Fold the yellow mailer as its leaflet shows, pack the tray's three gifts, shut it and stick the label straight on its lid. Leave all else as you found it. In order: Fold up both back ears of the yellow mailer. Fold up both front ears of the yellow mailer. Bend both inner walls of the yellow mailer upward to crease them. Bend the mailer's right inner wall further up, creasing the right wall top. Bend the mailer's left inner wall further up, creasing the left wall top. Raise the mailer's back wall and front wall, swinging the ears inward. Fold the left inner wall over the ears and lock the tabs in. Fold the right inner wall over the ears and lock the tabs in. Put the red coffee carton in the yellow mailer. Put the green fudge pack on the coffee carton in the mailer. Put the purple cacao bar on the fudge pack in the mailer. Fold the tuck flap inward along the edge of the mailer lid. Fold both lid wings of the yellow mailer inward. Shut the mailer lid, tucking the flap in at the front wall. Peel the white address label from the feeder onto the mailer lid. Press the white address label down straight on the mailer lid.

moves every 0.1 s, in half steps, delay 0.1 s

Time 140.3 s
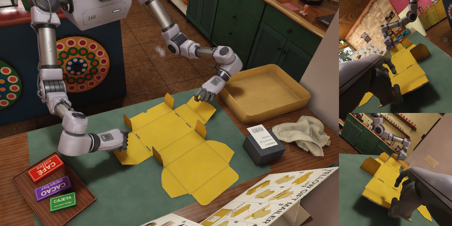C545 R458700408529593520577464553017t516527607i523573610m505544574r489540566l473538560e389672453 L550700478473594477571535561016t517472607i523427610m505456574r489460566l473462560e523672554

R493468493t500493502 L509468505496506504500t499507502
R497488497 L503486500t499507501
hold
hold
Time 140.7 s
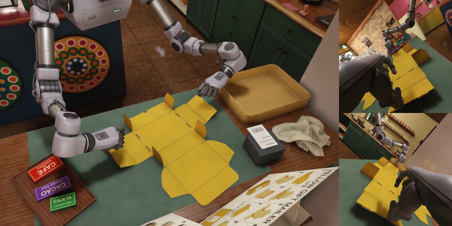C545 R458697408531593522576463554023t516521609i523573610m505544574r489540566l473538560e388671451 L550697478472593477572537559023t515480609i523427610m505456574r489460566l473462560e525671555

hold
Lt500502503i500497505m500500504r500500501
R500500500 Lt500510511i501487513m500495522r500502513l501502505
Lt500522515i502475514m500472543r500493537l500500526
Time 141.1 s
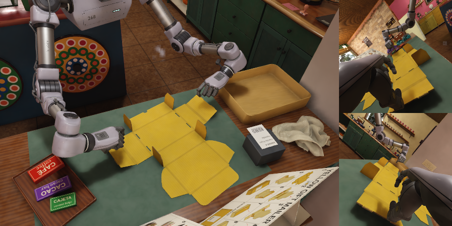C545 R458697408531593522576463554023t516521609i523573610m505544574r489540566l473538560e388671451 L550697478472593477572537559030t515484614i524421617m505456583r489461570l473463561e525671555

Lt500526510i502477508m500449542r497456552l496475546
Lt500520503i502484501m500450525r495439539l489444539
Lt500510499m500467507r496451514l488443515
Lt500504499m500484500r498478500l493467497
